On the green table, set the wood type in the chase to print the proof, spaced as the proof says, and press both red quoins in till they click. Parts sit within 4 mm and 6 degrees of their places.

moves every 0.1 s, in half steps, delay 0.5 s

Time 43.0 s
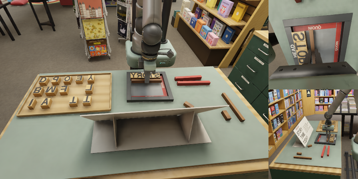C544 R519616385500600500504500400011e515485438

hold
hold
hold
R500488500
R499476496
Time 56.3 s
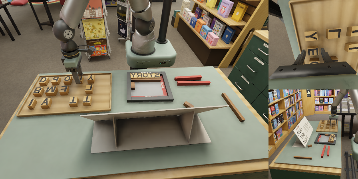C544 R436614386500600500508500400054e485494431

hold
hold
hold
R500484500
R506466500
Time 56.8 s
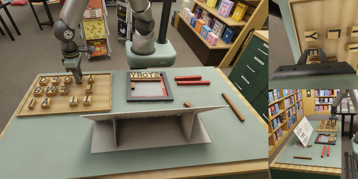C544 R436614386500600500508500400039e485494431

R540452498
R577452494
R609468493
R625488491500502500500
R633498490500504500500
R633500490
R631500490499502498500
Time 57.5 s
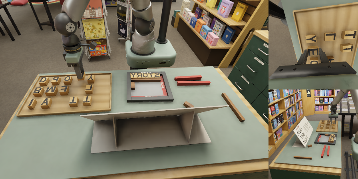C544 R445605385500600500508500400039e493489436

R631500488499502498500
R625500491502502499500
R610504492502502499500
R583512494499502498500
R554518496
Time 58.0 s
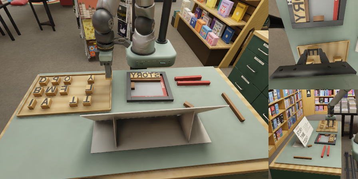C544 R481604383499600500506500400039e508484444

R525516497
R506510500
hold
hold
hold
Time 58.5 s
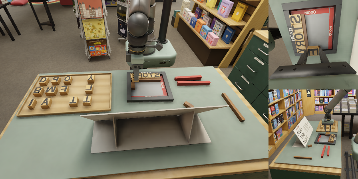C544 R508606381500600500504500400039e515483445

R499512498
R499526498
R500530500
R500524500e488506481
R500516500
R498510501
